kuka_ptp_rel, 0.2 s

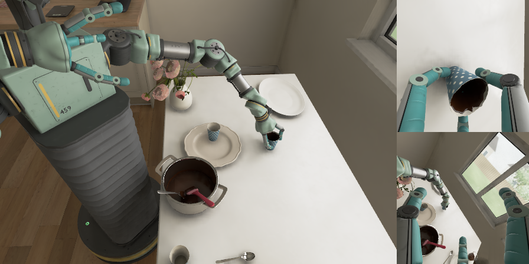R joints 93 25 -34 133 -118 79 -83, 326 57 672, 22 95 -22, 96 -17 21, 142, tips 0 -82 147, 71 41 147, -71 41 147. L joints 67 62 -106 61 -114 32 54, 551 614 47, 44 21 -87, 59 66 46, 55, tips 0 35 147, 31 -17 147, -32 -18 147. Torso joints 428. Camera 784 -181 919, -45 51 -73, 75 67 0

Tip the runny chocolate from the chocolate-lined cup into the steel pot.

L: PTP_REL {A1 -0.02, A2 -0.02, A3 0.01, A4 -0.06, A5 0.08, A6 -0.01, A7 -0.08}
L: GRIP(38.6)
L: SET_thumb({thumb_x 0.0, thumb_y 3.9, thumb_z -0.9})
L: SET_index({index_x 2.3, index_y -1.3, index_z -1.6})
L: SET_middle({middle_x -1.8, middle_y -1.5, middle_z -1.5})
